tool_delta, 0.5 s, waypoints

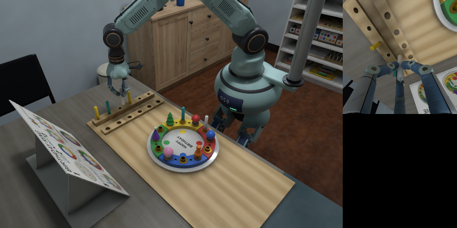R -216 596 883, -1 100 0, -29 0 -96, 8, tips 0 -11 145, 11 6 146, -11 6 146. Base. Camera 744, 0 63 78, 100 0 0

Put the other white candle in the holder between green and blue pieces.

R649614486500501500492t500507496i490495495m510495495 B500500500
